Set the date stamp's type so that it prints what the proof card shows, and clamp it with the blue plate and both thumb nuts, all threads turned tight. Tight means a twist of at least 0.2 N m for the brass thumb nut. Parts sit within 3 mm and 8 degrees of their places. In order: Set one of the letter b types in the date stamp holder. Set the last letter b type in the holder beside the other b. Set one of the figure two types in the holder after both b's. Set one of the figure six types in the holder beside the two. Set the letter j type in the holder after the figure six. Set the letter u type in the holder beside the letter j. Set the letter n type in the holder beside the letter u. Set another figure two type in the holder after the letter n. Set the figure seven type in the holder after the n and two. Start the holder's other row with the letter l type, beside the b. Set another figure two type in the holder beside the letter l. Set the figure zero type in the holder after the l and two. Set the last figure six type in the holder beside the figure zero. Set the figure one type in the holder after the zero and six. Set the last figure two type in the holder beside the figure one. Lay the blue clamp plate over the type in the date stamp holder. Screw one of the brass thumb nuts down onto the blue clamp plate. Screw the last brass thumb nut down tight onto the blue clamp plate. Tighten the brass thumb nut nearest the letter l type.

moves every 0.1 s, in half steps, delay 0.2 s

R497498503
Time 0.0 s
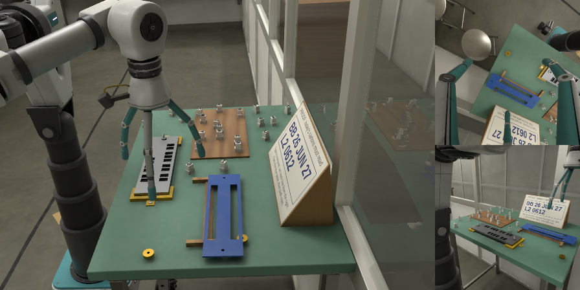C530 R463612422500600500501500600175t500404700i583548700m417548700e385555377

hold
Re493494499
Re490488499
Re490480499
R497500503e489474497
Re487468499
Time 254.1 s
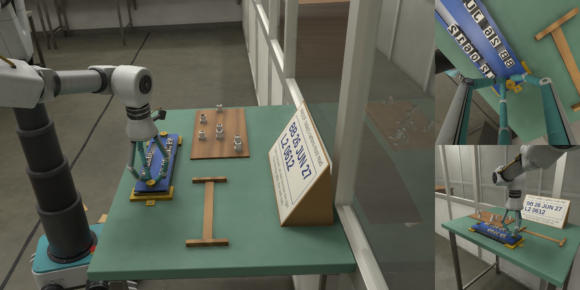C530 R443658477500600501543500409011t500491696i514506698m492492693e384555412

R497498489499522501500e500490497
R497498489497522500500i479503494m513503497
R495498487497522500500i479504494m513502497
R494498489497524500500
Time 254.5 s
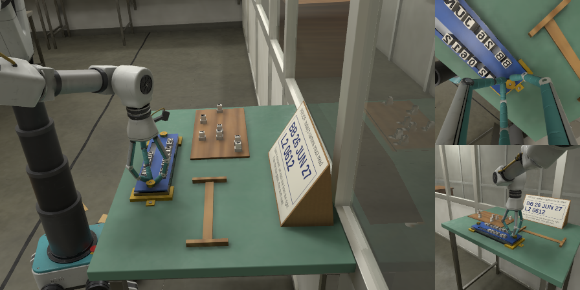C530 R443658477500600501530501404010t500491696i514504698m491493693e385554412

R494498489497524500500i481501494m510506499
R494498489497522500500
Rt500509498i480494493m512505499
R495500487497508500500
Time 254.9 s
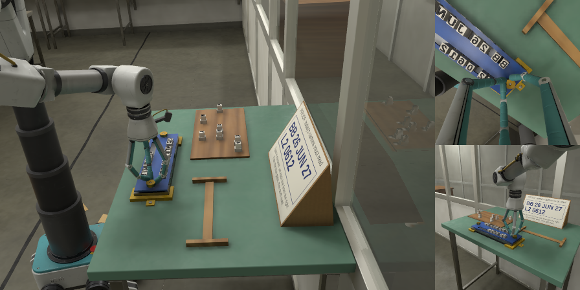C530 R443658477500600501518501402009t500491696i514503698m494492693e385554412

Rt500509498m512504498
Ri481498494m512505498
Rt500507498i484500496m509506499
R497498500500500500500t500504499i488502498m505508501
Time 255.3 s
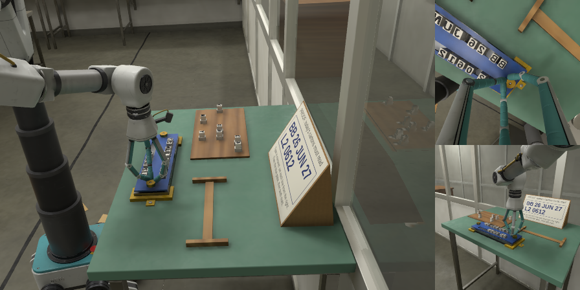C530 R443658477500600501510500401008t500491696i513499697m494492694e385554412

hold
Rt500505499i487501497m506507501
hold
Rm507506500
R499498501500500500500t500505499i486499496
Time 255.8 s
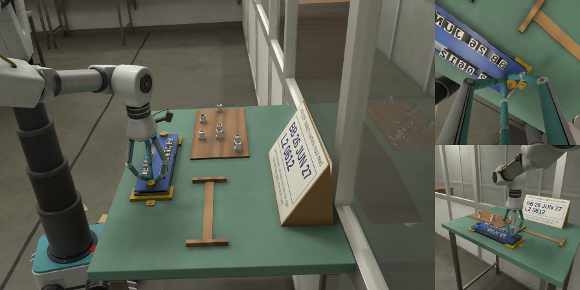C530 R443658477500600501510501400007t500492697i513500698m494494695e385554412

hold
R497498500t500504499
Ri487499496
Rm507505499
R499498501500500500500
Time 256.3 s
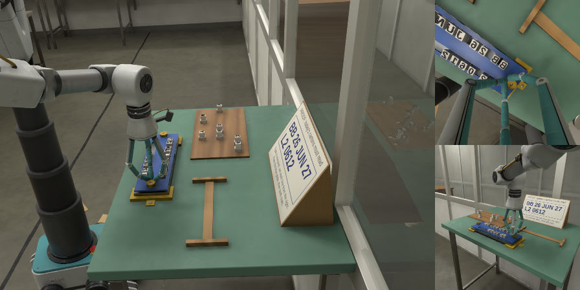C530 R443658478500600501510501400004t500494697i511500698m493495696e385555412

Rt500502498m506506499
Rt500501499
Rt500497499i490500497m504507499
Rm503506499
R496500493t500496500i493501498m501507500
R492502485497500500500t500489502i501506500m494511503
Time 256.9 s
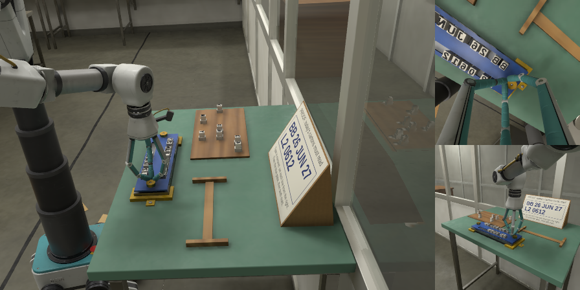C530 R443658478500600502510502400003t500493696i509500697m492497696e385555412

R491502480t500483504i509511502m487515505
Rt500485503i511512502m485516505
R495504485496500502500t500493501i509512502m484517505
Rt500499500i505511502m490515504
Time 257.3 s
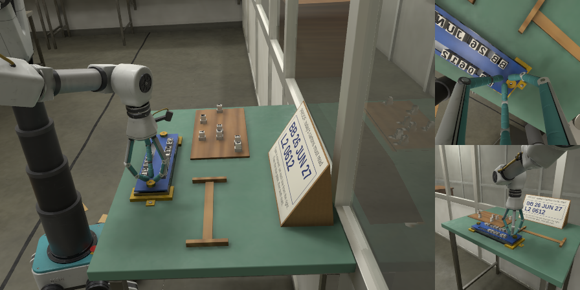C530 R443657477501600501510501400015t500482698i512501697m490498695e385554412

Ri501503500m500502500
Ri499499500m503498500
R497496506t500501500m504496499
Ri499498500
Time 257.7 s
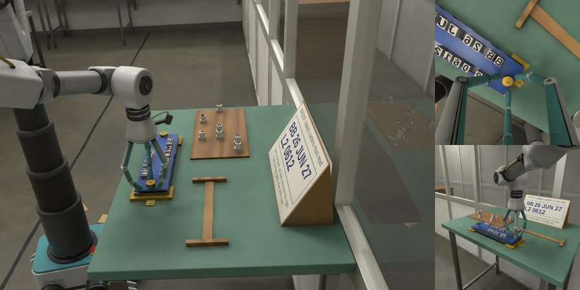C530 R443658475500600500509500400040t500475699i521514700m476515700e385554412

hold
hold
R499494501t500501500m501499500
R497486503
R499480501
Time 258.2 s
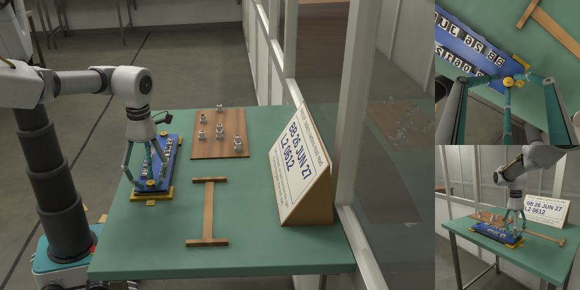C530 R443658475500600500510500400035t500476699i520512700m479512699e385554412

R497476503
R497480500
hold
hold
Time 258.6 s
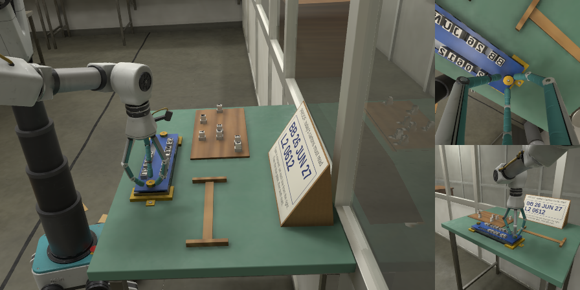C530 R443656475500600500510500400034t500477699i520512700m480512699e385553412

hold
R499502501
R500508503
R500512503
R500514503
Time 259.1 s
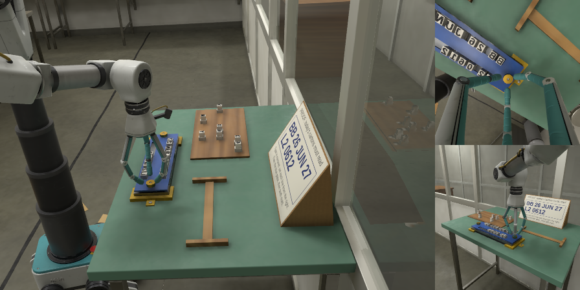C530 R443655475500600500510500400034t500477699i520512700m480512699e384552411

R500514500
R499512499
hold
R499502501
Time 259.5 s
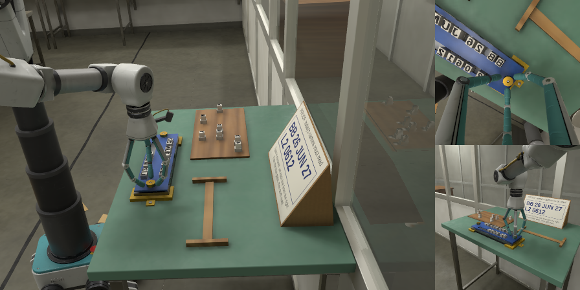C530 R443657475500600500510500400034t500477699i520512700m480512699e385554412

hold
hold
hold
R497498503501452499500
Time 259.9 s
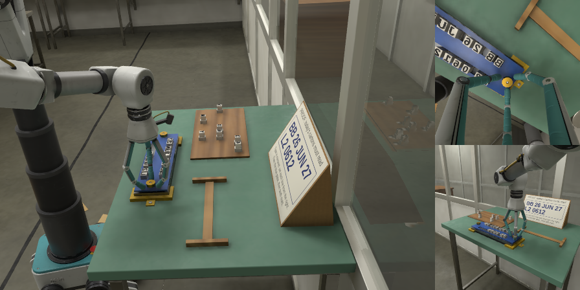C530 R443659475500600500509500400034t500477699i520512700m480512699e385555412

R497498503500404500500
R499496501500372500500
R499496501500364500500t500501500i498499500m502499500
R497498500500362500500t500504500i496497500m504498500
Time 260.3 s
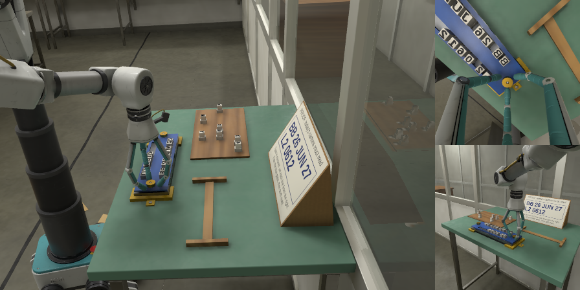C530 R443659475500600500543500410034t500477699i520512700m480511699e385554412

R496498502500370500500i496497500m504498500
R497496503500408500500t500504500i496498500m504498500
Rt500504500i496498500m504498500
Rm501500500
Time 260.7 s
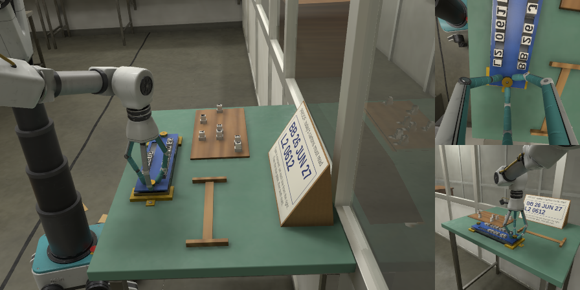C530 R443659475500600500592500461026t500480699i517509700m483510699e385553412

Rt500502499i496498498m505497498
Rt500507498i490494496m512493496
R499498501500502500500t500510496i486491494m516491494
R499498501500518500500i487492495
R497498503500538500500m514491495
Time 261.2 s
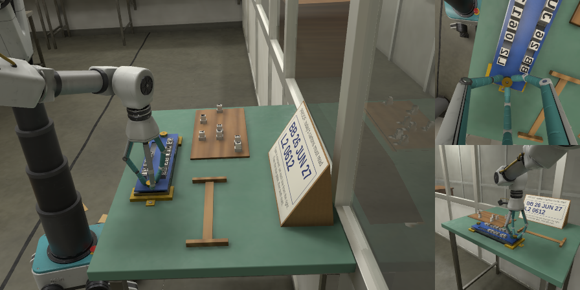C530 R443659475500600500598500480021t500483699i514508699m485509699e385553412

R497498503499548499500m513491495
R497498503499548499500i486494495m512490495
R497496503500542500500t500512497i483494494m513487494
R499496504501538499500t500513496i480494493m515486493
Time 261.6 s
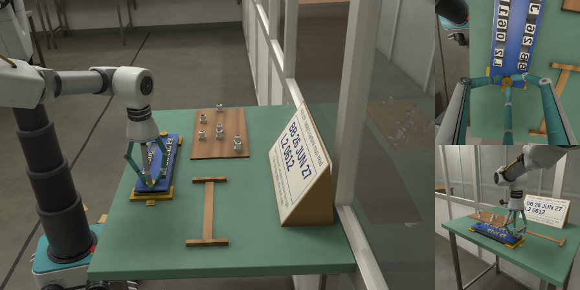C530 R443659475500600500593500464020t500483698i514506699m487510699e385554412

R499498501500532500500t500515495i478493492m517484492
R497498500500526500500t500512496i482497494m514485493
R497498500500522500500t500510497i484499495m512485494
R497498500500522500500t500511497i481499494m513483493
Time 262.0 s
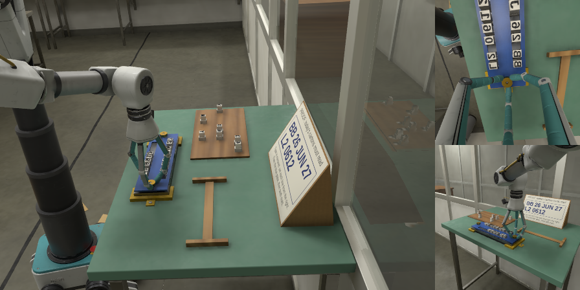C530 R443659475500600500581500441019t500484698i514504699m487511699e385554412

R497498500500522500500t500513496i479499493m515481492
R497496500500522500500i477499492m515479491
R497496500499522499500i477500492
R497496500499522499500i476501492m515478491
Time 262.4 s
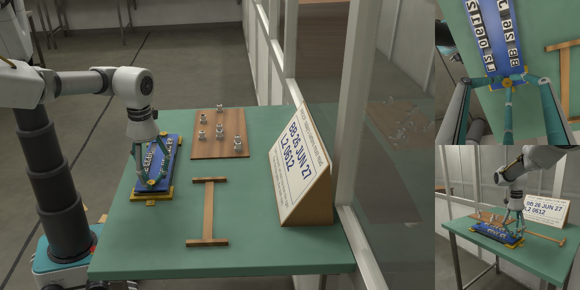C530 R443659475500600500572500431019t500484698i514503698m487511699e385554412

R499496501500518500500
R499496501500512500500t500513496i475503493m513477492
R497498500500508500500
R497498500500508500500i475505493m513476491
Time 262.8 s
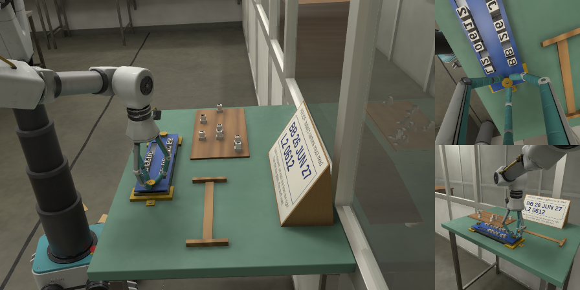C530 R444659475500600500564500423018t500484698i514502698m487511699e385554412

R497498500500508500500
R497496500500510500500
hold
R496498502500508500500
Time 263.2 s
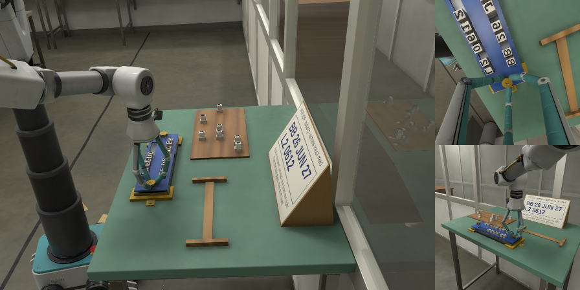C530 R444659475500600500560500420018t500484698i514503698m487511699e385554412

R496498502499508499500
R496498502499510499500
R497498500500510500500
R497498500500510500500
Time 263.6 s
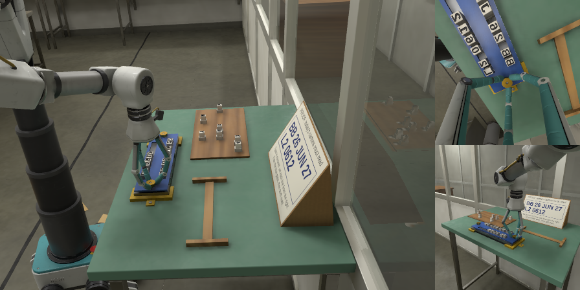C530 R444659475500600500557500418018t500484698i514503698m487511699e385555412

R497496500500508500500
R497496500500508500500
R497498500500508500500
R497498500500510500500
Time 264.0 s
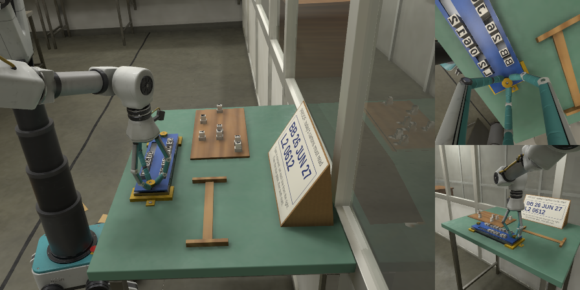C530 R444659475500600500553500415019t500484698i514502698m487511699e385555412

R496498502500510500500
R496498502500510500500
R497498500500514500500
R499498501500498500500
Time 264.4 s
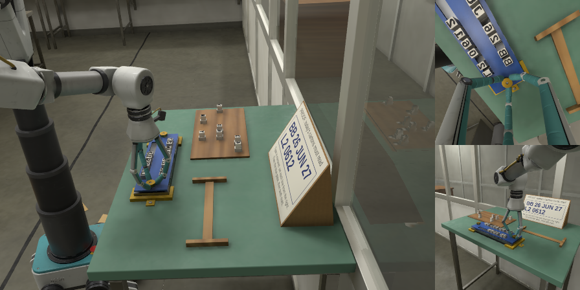C530 R444659475500600500549500413019t500484698i514502698m487511699e385555412

hold
hold
hold
hold
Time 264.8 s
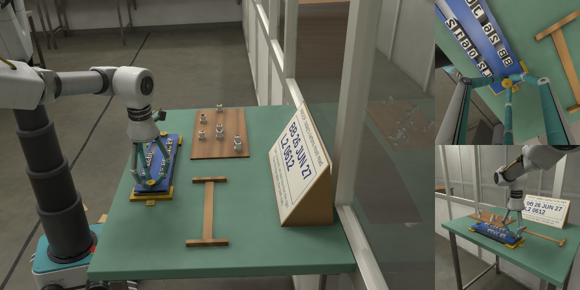C530 R444659475500600500550500413018t500484698i513503698m486511699e385555412

Rt500509497i484501495m511483494
R496496502t500503499i495501499m503495499
Rt500499500i500501500m499500500
Rt500499500i501502500m498500500
Rt500498500i501502500m498500500
Rt500498500i501502500m498500500
R499496501t500498500i501502500m498501500
Rt500499500
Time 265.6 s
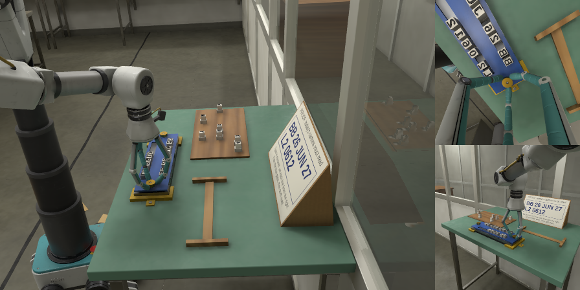C530 R444659475500600500549500413025t500481698i517504699m484512699e385555412

R499492501t500501500
R497476503t500499500i502503500m499499500
R497446503t500498501i502505501m499499500
R499400501m498499500
R499362501t500498501i501503500m499499500
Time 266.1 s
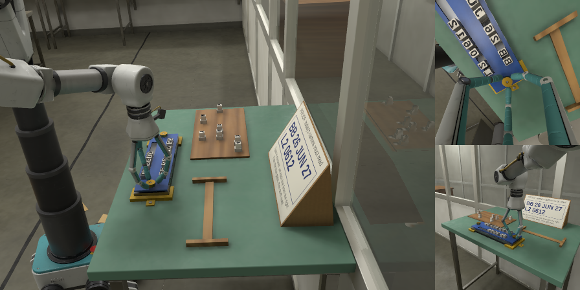C530 R444656475500600500549500413028t500480698i518506699m482512700e385554412

R497350503
R494366503
R496414502i500501500
hold
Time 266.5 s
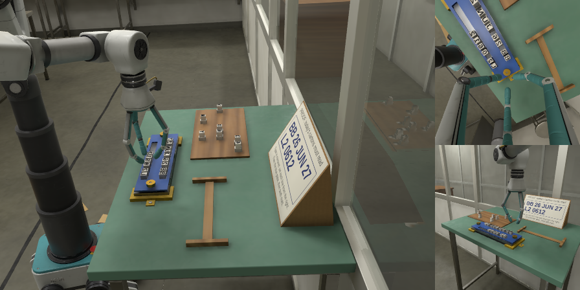C530 R444637475501600500549500413031t500478699i519510699m481511700e383543409

hold
R500496503
hold
hold
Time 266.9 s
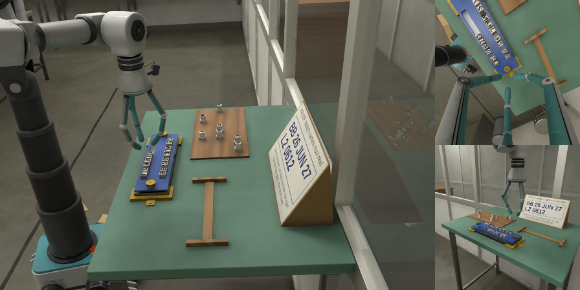C530 R443626475500600500549500413032t500478699i519511699m481511700e382538408

hold
hold
hold
hold
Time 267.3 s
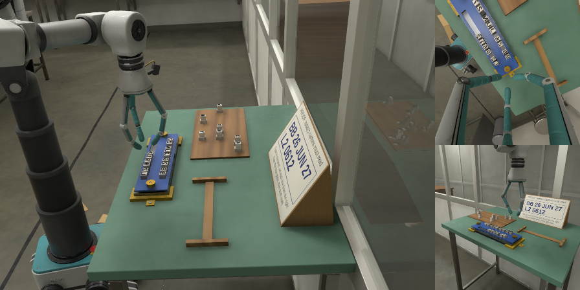C530 R444626475500600500549500413032t500478699i519511699m481511700e382539409

hold
hold
hold
hold
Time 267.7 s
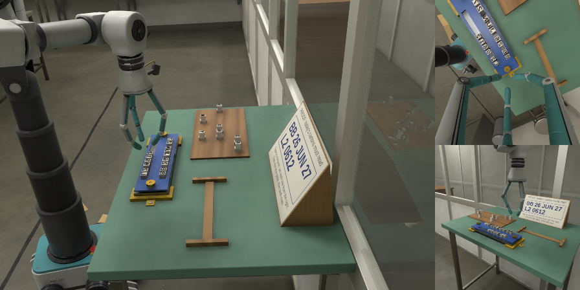C530 R444626475500600500549500413032t500478699i519511699m481511700e382539409

done
